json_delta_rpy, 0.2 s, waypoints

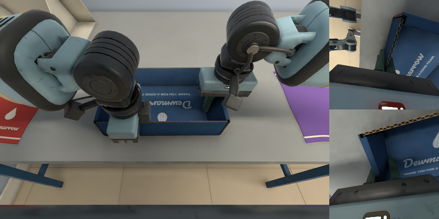R 466 -131 24, 1 2 -100, 0 100 2, 24. L 391 74 19, 1 0 -100, 100 1 1, 2. Base. Head 0 56. Camera 229 0 365, 56 0 -83, 0 -100 0

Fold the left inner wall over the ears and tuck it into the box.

{"right": {"position": {"x": 1.1, "y": -8.8, "z": -4.0}, "rotation": {"roll": -1.0, "pitch": 0.5, "yaw": -0.5}, "grip": 0.13}, "left": {"position": {"x": -0.2, "y": 0.4, "z": -4.7}, "rotation": {"roll": -0.3, "pitch": 0.2, "yaw": 0.0}, "grip": 0.00}, "base": {"forward": -0.1, "left": -0.1, "turn_left": 0.0}}
